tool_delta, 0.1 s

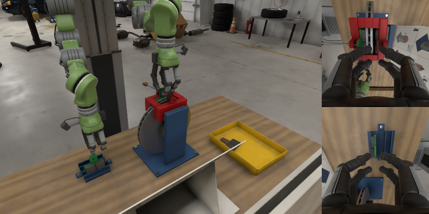R -238 515 578, 0 100 0, -57 0 82, 17, tips 18 -17 146, 18 17 147, -18 17 147, -18 -17 147. L 16 321 660, 0 100 0, 56 -1 -83, 15, tips 18 16 146, 18 -16 146, -18 -16 146, -18 16 146. Base. Camera 640, 0 51 86, 100 0 0

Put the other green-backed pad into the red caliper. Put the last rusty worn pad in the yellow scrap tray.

R499500514499501501488t500506498i500490497m500490497r500509497 L499501509501501500501t500500500i500500500m500500500r500500500 B500500500
